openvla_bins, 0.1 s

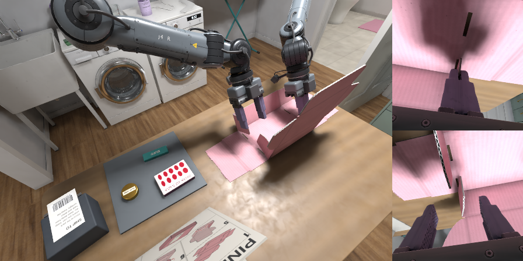R 182 -34 594, 35 87 34, 85 -45 27, 64. L 395 -72 681, 35 87 35, 85 -45 28, 3. Base. Camera 1418, -9 -64 -76

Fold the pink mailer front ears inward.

130 132 133 128 128 128 172 128 128 129 129 130 128 0 128 128 128
